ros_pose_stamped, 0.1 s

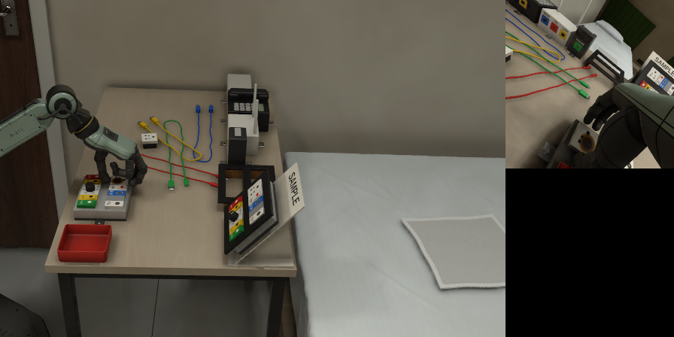R 382 361 51, 0 0 -100, 85 53 0, 50, tips 19 22 149, 30 91 150, 8 91 150, -14 48 80. Base. Camera 1308 -698 1013, -38 74 -55, 87 49 6
pose: {position: {x: 0.3823, y: 0.3606, z: 0.0506}, orientation: {x: -0.483, y: -0.876, z: 0.002, w: 0.001}}
gripper: {position: 0.0501}
thumb: {thumb_x: 0.0194, thumb_y: 0.0216, thumb_z: 0.1486}
index: {index_x: 0.0304, index_y: 0.0908, index_z: 0.1500}
middle: {middle_x: 0.0079, middle_y: 0.0908, middle_z: 0.1497}
ring: {ring_x: -0.0137, ring_y: 0.0484, ring_z: 0.0799}
base: {forward: 0.0000, left: 0.0000, turn_left: 0.000}

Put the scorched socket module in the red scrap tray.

pose: {position: {x: 0.3823, y: 0.3606, z: 0.0505}, orientation: {x: -0.483, y: -0.876, z: 0.002, w: 0.001}}
gripper: {position: 0.0479}
thumb: {thumb_x: 0.0194, thumb_y: 0.0236, thumb_z: 0.1486}
index: {index_x: 0.0304, index_y: 0.0888, index_z: 0.1500}
middle: {middle_x: 0.0079, middle_y: 0.0898, middle_z: 0.1497}
ring: {ring_x: -0.0137, ring_y: 0.0484, ring_z: 0.0800}
